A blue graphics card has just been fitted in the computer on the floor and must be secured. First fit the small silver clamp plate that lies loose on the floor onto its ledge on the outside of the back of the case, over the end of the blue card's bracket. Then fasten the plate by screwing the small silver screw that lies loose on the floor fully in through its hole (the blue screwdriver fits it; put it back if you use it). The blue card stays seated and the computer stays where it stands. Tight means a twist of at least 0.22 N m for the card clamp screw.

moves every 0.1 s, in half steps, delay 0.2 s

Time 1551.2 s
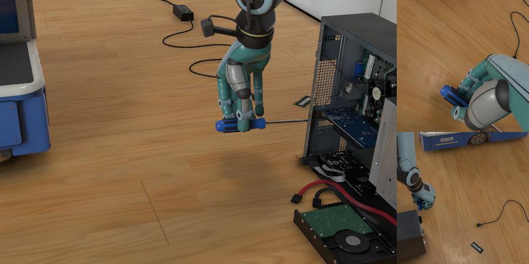C529 R523621481515590459472543586018t518538647i526574649m506574649r485571645l467573630e483457480

R503500495498492496500
hold
hold
hold
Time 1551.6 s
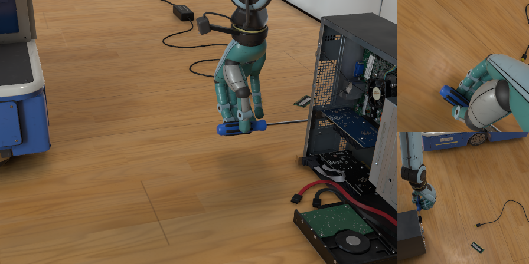C529 R523621480520587455469549582017t518539647i526574649m506574649r485570645l467573630e483456481

hold
R498498499
R495498497
hold
R494500499
Rt501522492
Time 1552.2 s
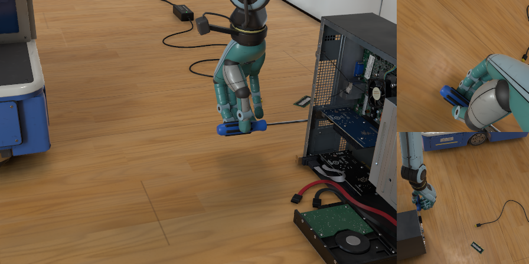C529 R523621479521587455469549581016t517540647i526574649m506574649r485570645l467573630e483456480

hold
hold
hold
hold
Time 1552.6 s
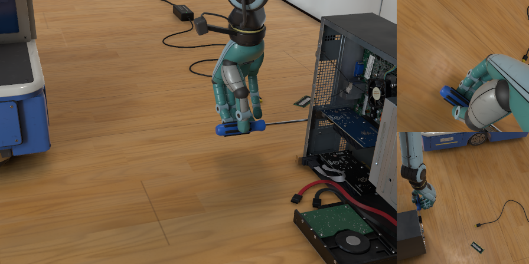C529 R523621479521587455469549581016t517539647i526574649m506574649r485570645l467573630e483456480

R500498500
R503498502
R508498502
hold
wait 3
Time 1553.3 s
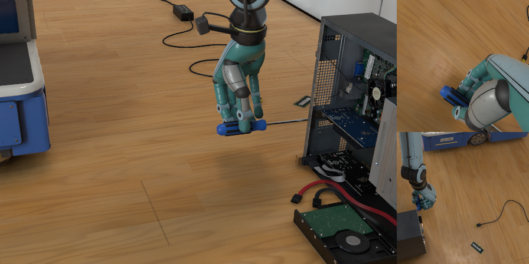C529 R523621480521587455469549581016t518539647i526574649m506574649r485570645l467573630e483456481

hold
R499502509500506496500t502522492m499493497r500497499
R498504515503512495500
R498504511517512499500
R501500503530508504500
R504496493543502510500
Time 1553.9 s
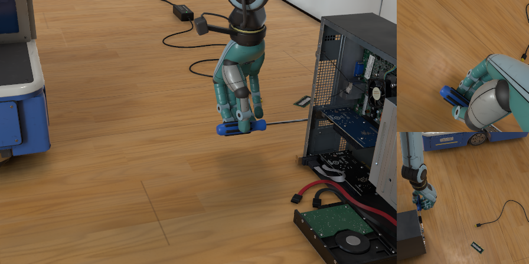C529 R523622481521587455471549582016t518539647i526574649m505574649r485570645l467573630e482456481

R504494493547500512500
R506486490535496515500
R506480490518494516500
R506482494492494509500
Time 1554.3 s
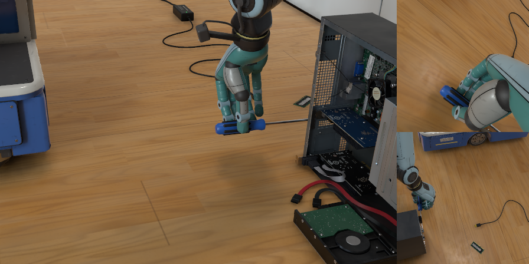C529 R523622481515595473472531591016t518539647i526574649m504574648r485570645l467573630e482459471

R504490498471496501500
R500498504458498493500
R499502506455498489500
R499508506467496485500
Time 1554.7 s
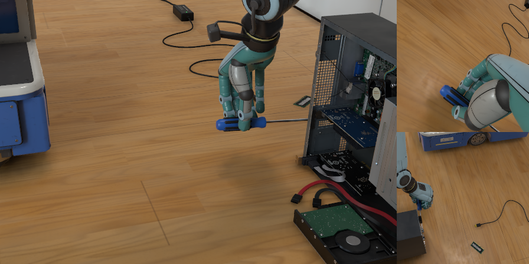C529 R523620480512595470468532589016t518539647i526574649m504573648r485570645l467573630e482458474

R499512502482496484500
R499512497492496486500
hold
hold
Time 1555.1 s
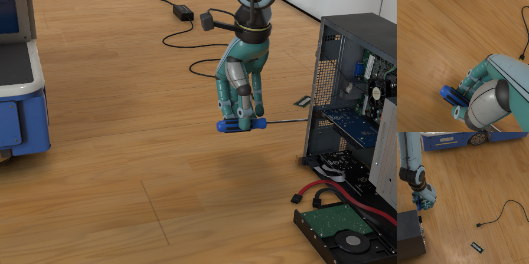C529 R523621480519588456470548582016t518539647i526574649m504574648r485570645l467573630e482456481

hold
hold
R496498500
R490498496
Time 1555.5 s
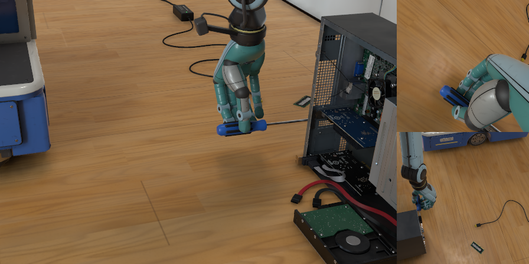C529 R523621480522587455470550582016t518539647i526574649m504574648r485570645l467573630e482456481

hold
R490500496
hold
hold
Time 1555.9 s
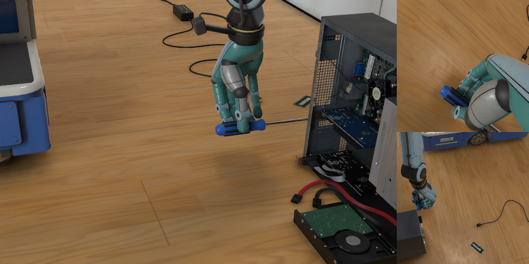C529 R522621479522587455470550581016t518539647i526574649m504574648r485570645l467573630e482455480

hold
hold
R497500501489500498500
R496502502479500496500
R497504505469500493500
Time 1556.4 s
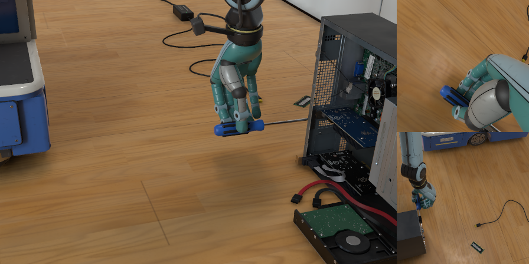C529 R522621479522586454470550581016t518539647i526574649m504574648r485570645l467573630e482455481

R499504506469500490500
R499504509469500490500
R499502509470500488500
R501504510465500488500e470526559
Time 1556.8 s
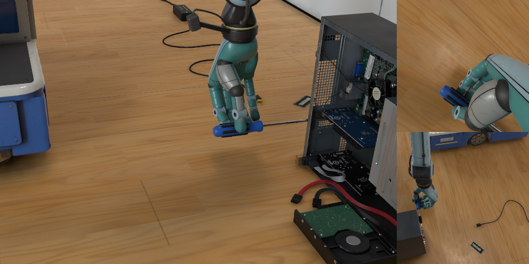C529 R521622479525577442472563572016t518539647i526574649m504574648r485570645l467573630e482456488

R499504509460500485500e458538564
R502504508465500488500
hold
hold
